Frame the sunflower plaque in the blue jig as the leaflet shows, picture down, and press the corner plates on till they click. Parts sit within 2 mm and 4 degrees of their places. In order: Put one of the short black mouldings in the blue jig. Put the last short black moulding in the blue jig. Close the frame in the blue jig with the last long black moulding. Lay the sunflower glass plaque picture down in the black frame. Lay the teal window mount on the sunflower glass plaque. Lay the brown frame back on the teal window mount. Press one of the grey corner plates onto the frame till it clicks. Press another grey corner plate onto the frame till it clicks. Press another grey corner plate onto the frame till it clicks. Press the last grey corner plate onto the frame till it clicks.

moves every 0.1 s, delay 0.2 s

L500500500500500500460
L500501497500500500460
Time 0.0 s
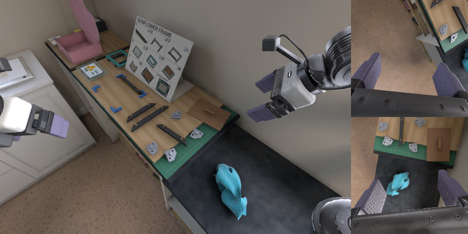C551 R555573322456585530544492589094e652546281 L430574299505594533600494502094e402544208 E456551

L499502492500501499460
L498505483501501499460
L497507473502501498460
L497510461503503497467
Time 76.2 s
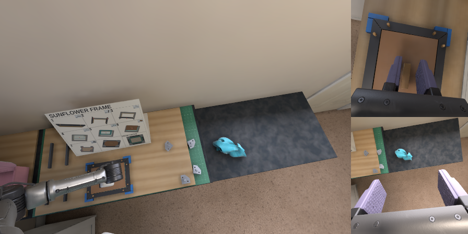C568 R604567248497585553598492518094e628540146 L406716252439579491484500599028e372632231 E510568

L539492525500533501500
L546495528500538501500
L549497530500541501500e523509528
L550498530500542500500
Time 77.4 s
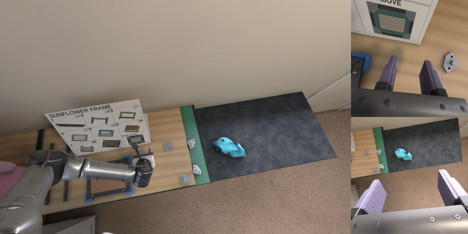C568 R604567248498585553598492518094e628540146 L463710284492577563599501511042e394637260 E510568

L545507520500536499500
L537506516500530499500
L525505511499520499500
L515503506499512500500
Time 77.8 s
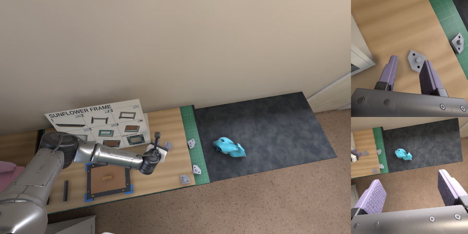C568 R604567248498585553598492518094e628540146 L485713294529577557589501454042e404632273 E510568

L507501502
L502500501
L500500500500500499500
hold
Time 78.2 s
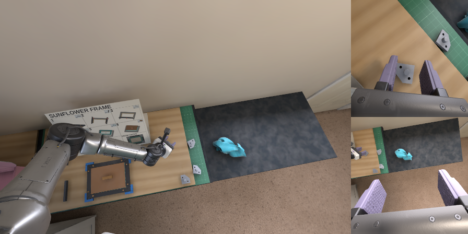C568 R604567248498585553598492518094e628540146 L493714298541577550577501436042e409630278 E510568

hold
L500510499500500500488
L499519499
L499520498
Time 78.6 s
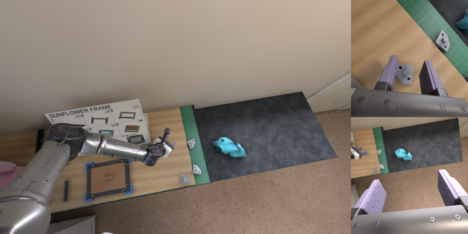C568 R604567248497585553598492518094e628540146 L493714298541576550577500436042e409630278 E510568

L499517500
L500513500
L501508500
hold
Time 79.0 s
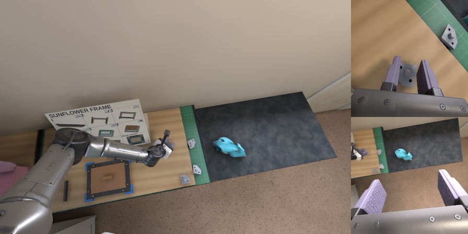C568 R604567248497585553598492518094e628540146 L492722297541576550577500436030e411634275 E510568

hold
L500500500500500500476
hold
hold
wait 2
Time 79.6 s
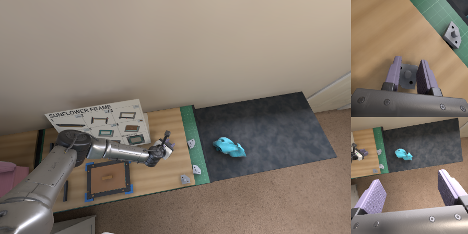C568 R604567248497585553598492518094e628540146 L493725297541576550577500436030e412635274 E510568

hold
hold
hold
hold
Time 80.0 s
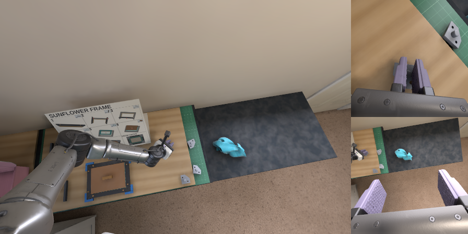C568 R604567248497585553598492518094e628540146 L493725297541576550577500436013e412635274 E510568

hold
L500491500
L499481500
L494478499500498500500
L488479496500495500500
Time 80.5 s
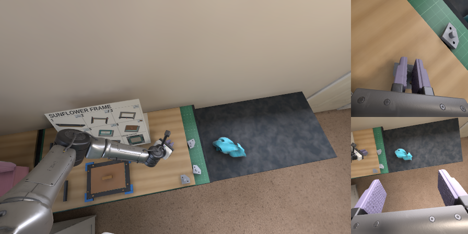C568 R604567248497585553598492518094e628540146 L493722297541576550577500436012e412634275 E510568

L476482492500491500500
L465485489500486500500e471494490
L453490484500481500500e466496483
L444493481500477500500
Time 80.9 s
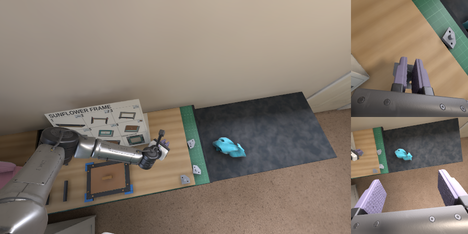C568 R604567248497585553598492518094e628540146 L485713295536577553583500444012e404630275 E510568

L438495479500475500500
L437497479500474500500
L439500479501475500500
L440502479501476501500
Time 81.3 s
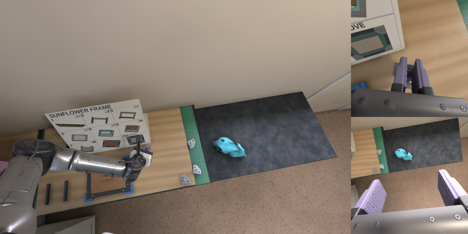C568 R604567248497585553598492518094e628540146 L460710287516577562597500476012e388628265 E510568

L448504482500479501500e479493481
L459507486500483500500e487495487
L472512491500488500500
L483516493500493500500
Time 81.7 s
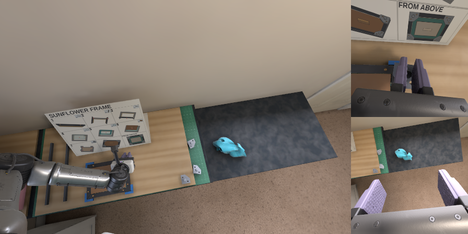C568 R604567248497585553598492518094e628540146 L436711278494576564600500509012e375625254 E510568

L493515497500497500500
L498512499
hold
L501502500
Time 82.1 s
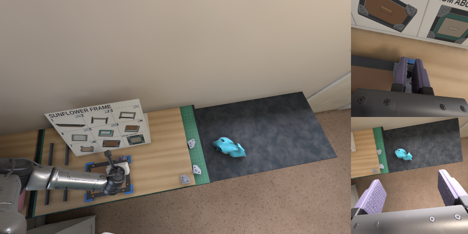C568 R604567248497585553598492518094e628540146 L429717276488576564598500519012e374626251 E510568

hold
hold
L500501500
L500503500
L500506500
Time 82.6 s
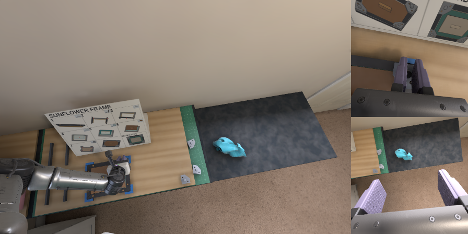C568 R604567248497585553598492518094e628540146 L430718276488576563598500519012e375627250 E510568

L500507500
hold
hold
hold
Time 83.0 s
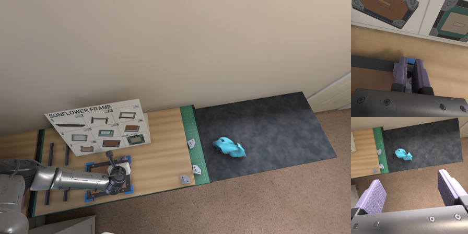C568 R604567248497585553598492518094e628540146 L430721276488576563598500519012e376628250 E510568

L500502500
L500505500
L501506500
L500508500
L501510500
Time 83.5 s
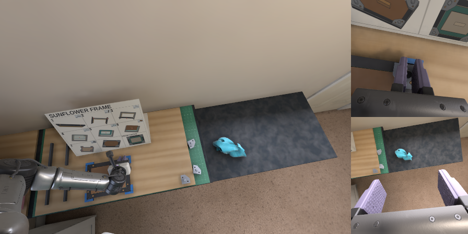C568 R604567248497585553598492518094e628540146 L430721276488576563598500519012e377629250 E510568

L501511500
hold
L501511499
hold
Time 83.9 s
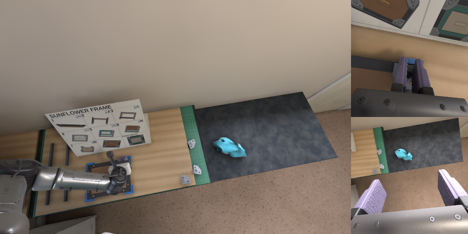C568 R604567248497585553598492518094e628540146 L430721276488576564598500519012e377629250 E510568

hold
L501506499
L501502499499500500516
L501500499
L501499499
hold
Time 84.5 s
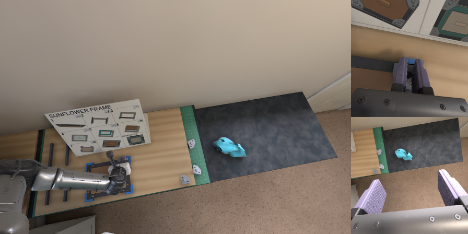C568 R604567248497585553598492518094e628540146 L430721276488576564598500519012e377629250 E510568

hold
hold
hold
hold
hold
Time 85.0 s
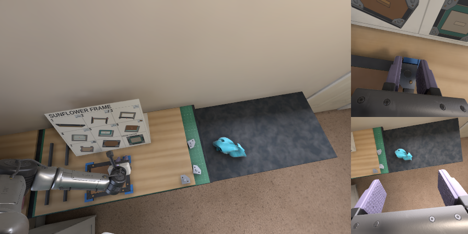C568 R604567248497585553598492518094e628540146 L430721276488576563598500519028e377629250 E510568

L500490500
L501481500500500500514
L504478501500502500500
L511479500500505499500
L522484499499509499500
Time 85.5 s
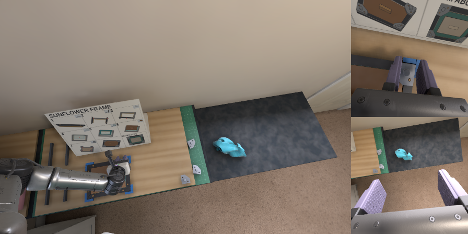C568 R604567248497585553598492518094e628540146 L430716276488577563598500518028e375627250 E510568

L534489498499513499500e509502511
L548494496498518498500e517508515
L557497496498523498500e523511517
L563500495497525498500
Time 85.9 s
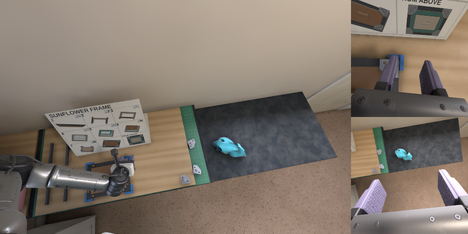C568 R604567248497585553598492518094e628540146 L442709275500578563600499502042e375626253 E510568

L566501494497526499500
L567502493496527499500
L566503493496527499500
L565504494496526499500e546506528
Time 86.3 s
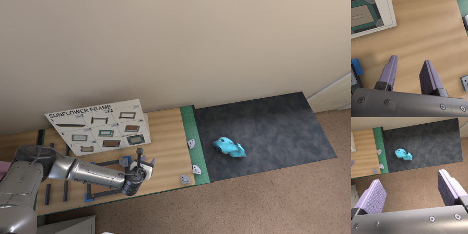C568 R604567248498585553598492518094e628540146 L470709272524580555593496465042e387631261 E510568

L565505493496526500500
L565506493497526501500
L564508492497526501500
L561509492496525501500
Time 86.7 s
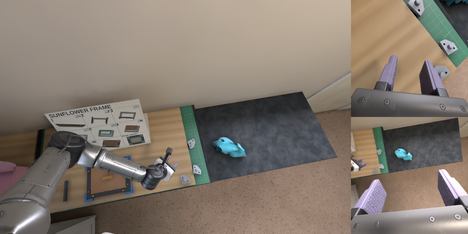C568 R604567248498585553598492518094e628540146 L499711269543583537572493431042e407634272 E510568

L557508493496523501500
L546507494498519501500
L536506495499515501500
L524505497499511501500
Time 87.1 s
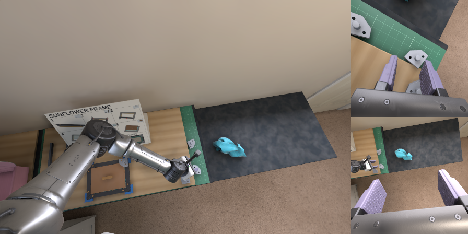C568 R604567248498585553598492518094e628540146 L525715266551584516543490410042e433632282 E510568

L514503499499506501500
L505501500
L501500499500501500500
L500500499
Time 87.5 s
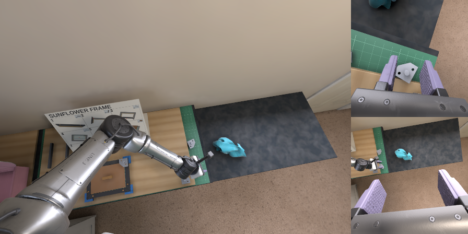C568 R604567248498585553598492518094e628540146 L534717265552585507530490405042e448628284 E510568

hold
L500502500499500501487
L499510498497500504500
L498518497496500506500
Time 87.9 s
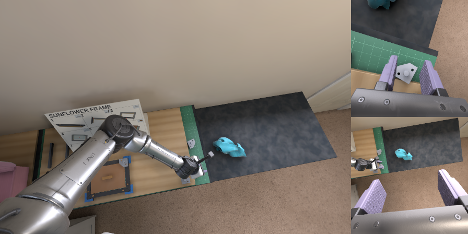C568 R604567248497585553598492518094e628540146 L534717265552585507530490405042e449628284 E510568

L497519496
L496516497
L495512497
L497508499
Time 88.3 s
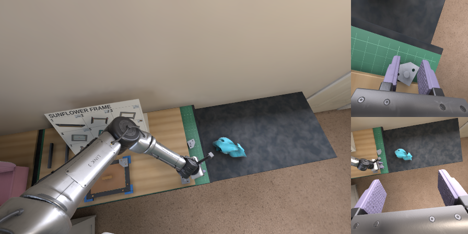C568 R604567248498585553598492518094e628540146 L533724264547588504531488406030e454629283 E510568

L499504500
hold
hold
L500500500500500500477
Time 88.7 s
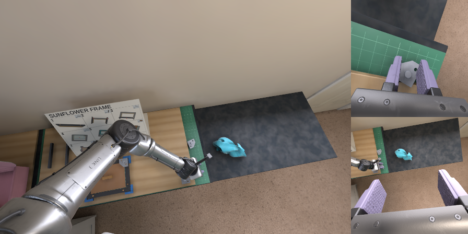C568 R604567248497585553598492518094e628540146 L532727263547588504530488406029e453631281 E510568

hold
hold
hold
hold
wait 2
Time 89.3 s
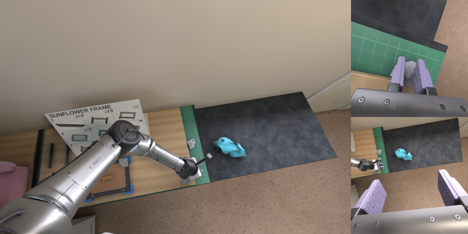C568 R604567248497585553598492518094e628540146 L532727263547588504530488406014e453631281 E510568

hold
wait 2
L500491500
L499481500
L494478499500497500500
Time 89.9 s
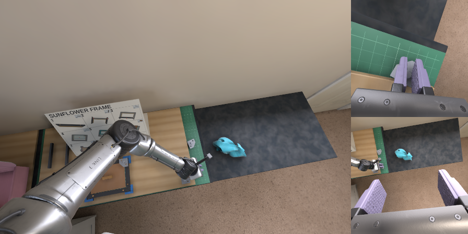C568 R604567248497585553598492518094e628540146 L532726263547588504530488406012e453631281 E510568

L486479497500492499500
L473481494501485498500
L461484493503478497500
L449488490504471496500
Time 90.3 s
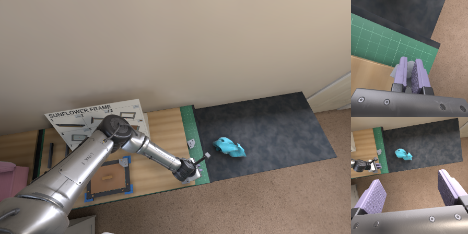C568 R604567248497585553598492518094e628540146 L528717262547588508538488408012e447628284 E510568

L441490489505466496500
L436492488506464497500
L435494488507464498500
L435496488507464499500
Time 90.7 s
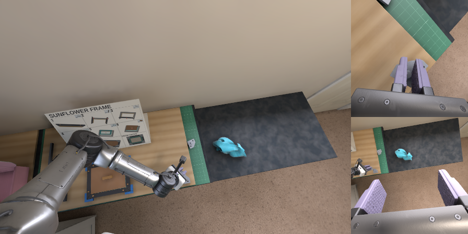C568 R604567248497585553598492518094e628540146 L505711258542584533574490433012e421637274 E510568

L434497487507464500500
L433498486507463501500e466504461
L431500485507463502500e471501464
L432501486506464504500
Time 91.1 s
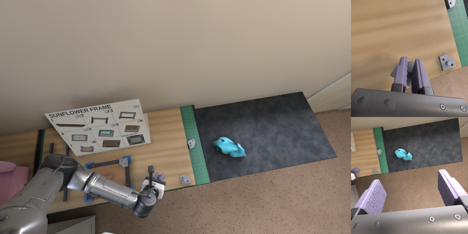C568 R604567248497585553598492518094e628540146 L477709253518580558598493480012e399642255 E510568

L433503484505464505500
L440505485505467505500
L450508487504473504500
L464513490502481503500
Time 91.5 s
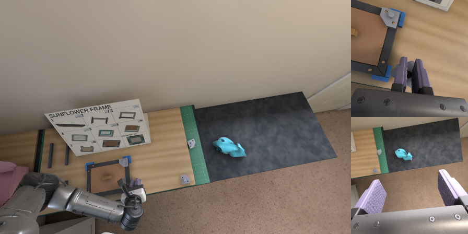C568 R604567248497585553598492518094e628540146 L451710247485575564596497526012e387641240 E510568

L478516493501488503500
L491515497500494501500
L498512499500498500500
L499506500
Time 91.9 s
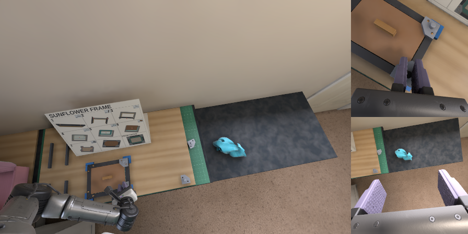C568 R604567248497585553598492518094e628540146 L435715243461571559584500555012e384641232 E510568

L500502500
hold
hold
L500501500
L500503500
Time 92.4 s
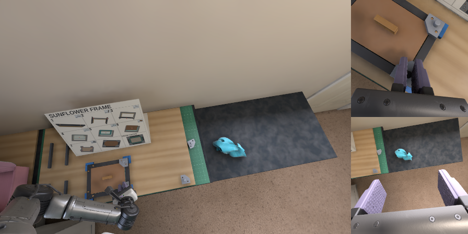C568 R604567248497585553598492518094e628540146 L434718243461571559583500555012e384642232 E510568

L500506500
L500507500
hold
hold
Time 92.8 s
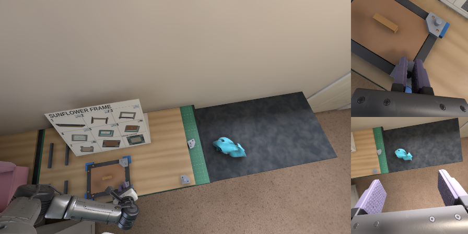C568 R604567248497585553598492518094e628540146 L434720243461571559583500555012e385642232 E510568

L500500500
hold
L500501500
L500503500
L500505500
L500508500
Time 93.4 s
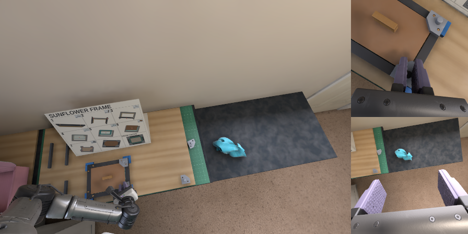C568 R604567248497585553598492518094e628540146 L434720243461571559583500555012e385643231 E510568

L500510500
L500511500
L500511500e504502503
L500512500
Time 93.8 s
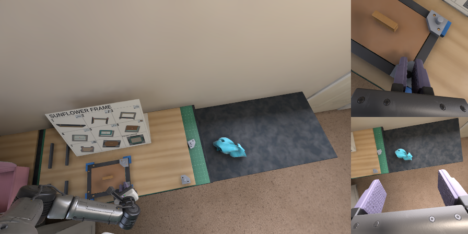C568 R604567248497585553598492518094e628540146 L434721243461570559583500556012e386643231 E510568

L500511500
L500507500
L500502500499500499516
L500500500
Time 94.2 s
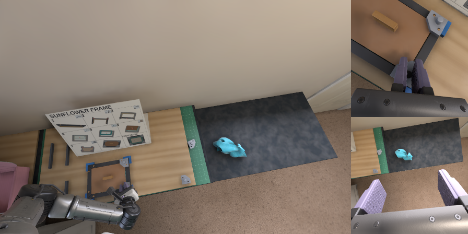C568 R604568248497585553598492518094e628540145 L434721243461570559583500556012e387644232 E510568

L500499500
hold
hold
hold
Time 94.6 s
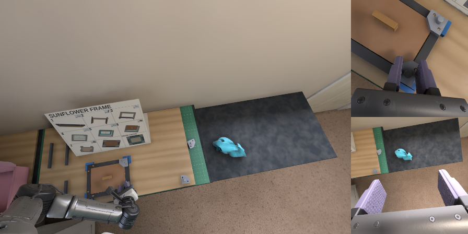C568 R604567248498585553598492518094e628540146 L434721243461571559583500556028e386643232 E510568

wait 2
L500490500
L501481501500501500514
L504478504500502501500
L511479507500503501500
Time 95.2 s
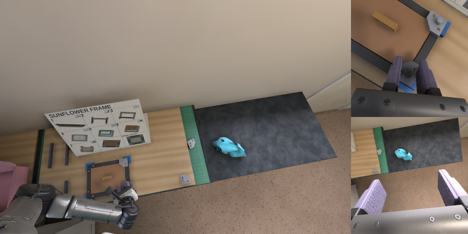C568 R604567248497585553598492518094e628540146 L434719243461571559583500556028e385642232 E510568

L523483514499506502500
L534489521498509503500
L545494528498512504500
L552497532497515504500e535512528
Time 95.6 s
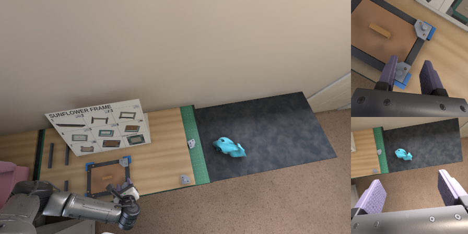C568 R604567248497585553598492518094e628540146 L439710246463571560586502551042e385641235 E510568

L555500534497516504500e539510531
L555501535498516505500
L556502534498516505500
L555502534497516505500
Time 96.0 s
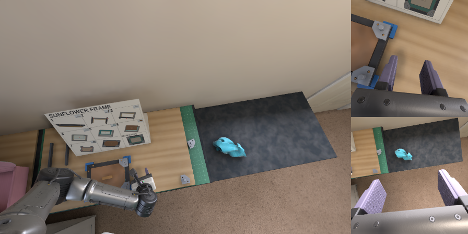C568 R604567248498585553598492518094e628540146 L461708260472571564594509532042e399646246 E510568

L554503534498516505500
L555505534498516505500
L556507533498516505500
L555507533498515504500
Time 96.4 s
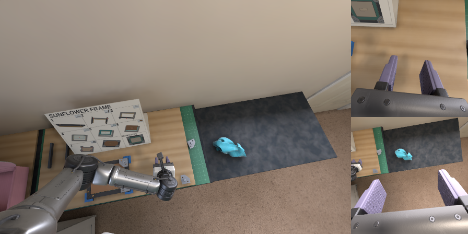C568 R604567248498585553598492518094e628540146 L485709275482572568598518508042e418648257 E510568

L554508533499516504500
L553508532499516505500
L546508528499513504500
L538507523499511503500
